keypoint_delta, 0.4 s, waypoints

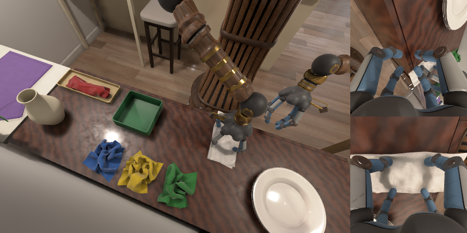R 258 726 279, 0 100 0, 90 0 44, 112, tips 0 -66 179, 65 -1 179, 0 66 179, -66 0 179. L 473 680 337, -36 82 -44, 19 -40 -90, 49, tips 0 34 179, 34 0 179, 0 -34 178, -34 0 178. Base. Camera 745, 2 88 47, 100 -2 0

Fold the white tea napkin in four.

R501497506497500497505500501i503501500m501501500r500500500 L498502502498497496495500504t500500500i500500500m500501500r500500500 B500500500
